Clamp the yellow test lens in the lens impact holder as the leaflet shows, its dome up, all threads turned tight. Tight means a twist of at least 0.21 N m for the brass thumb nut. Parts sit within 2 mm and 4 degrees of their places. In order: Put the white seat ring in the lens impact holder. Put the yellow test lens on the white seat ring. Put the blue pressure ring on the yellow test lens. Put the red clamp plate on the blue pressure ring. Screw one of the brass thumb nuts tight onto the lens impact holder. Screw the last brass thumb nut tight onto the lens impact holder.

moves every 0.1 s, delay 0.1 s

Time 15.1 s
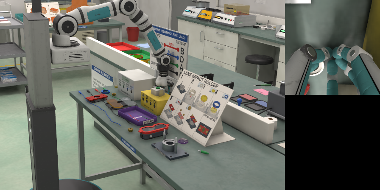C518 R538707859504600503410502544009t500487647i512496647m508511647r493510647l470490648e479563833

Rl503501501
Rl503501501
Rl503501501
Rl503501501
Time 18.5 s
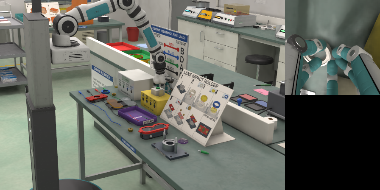C518 R536703862513599510404510526022t500468648i512496647m508511647r492510647l472491648e476556833

Rt500491501l495499501
R500499499500499500500t500492500l495499500
Rt500492500l496499500
R499500499500498500500t500492500l496498500
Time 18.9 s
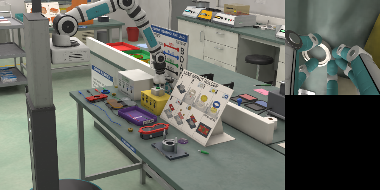C518 R537703862513599510404510525029t500457648i512496647m508511647r492510647l467489649e476556833

R499500499500498500500t500491500l495498501
R499499499500498500500t500491500l495498501
R499499500500498500500t500492499l495498500
R499500500499498500500t500492499l496499500
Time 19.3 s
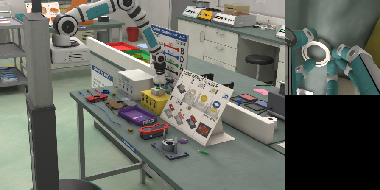C518 R536703862513599510403510522037t500446648i512496647m508511647r492510647l461487649e476556833

R499500499499498500500t500492499l495499500
R499499499500498500500t500494499l495499500
R499499499500498500500l495498500
R499499499500498500500l495498500
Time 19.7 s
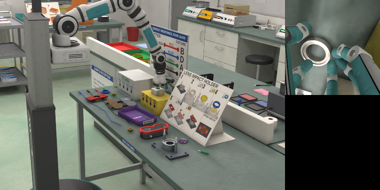C518 R536703862513599509402511519043t500437647i512496647m508511647r492510647l456486649e476556833

R499500500500498500500l495498500
R499500500500498500500l495498500
R499499499500498500500l495498500
R499499499500498500500l495499499
